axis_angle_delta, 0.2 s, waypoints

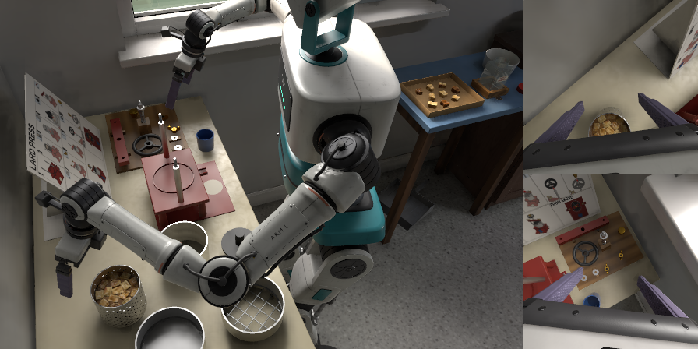R 421 -371 163, 32 -11 -94, -33 -94 0, 128. L 612 231 124, 26 -8 -96, -28 -96 0, 128. Base. Camera 284 798 997, -8 -69 -72, -100 8 4

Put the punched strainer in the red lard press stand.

right position: 0.0 0.0 0.0; rotation: -0.02 -0.64 -0.77 0.3
left position: -2.8 1.1 1.2; rotation: -0.45 0.09 -0.89 1.1
base: 0.0 0.0 0.0
